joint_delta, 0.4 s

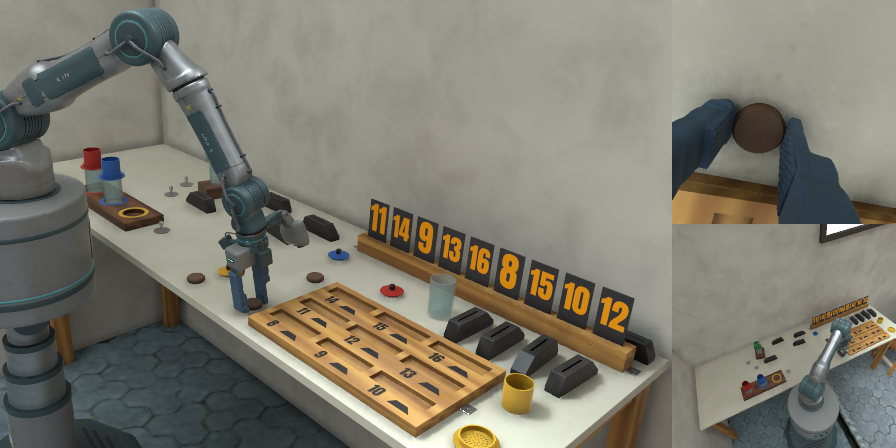R joints 53 55 96 16 25 13, 409 -451 15, 14 2 -99, 98 17 14, 42. Torso joints 246. Base. Camera -262 -1631 740, 55 75 -37, 81 -58 3

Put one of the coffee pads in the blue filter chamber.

R499470516502513502497 B500500500
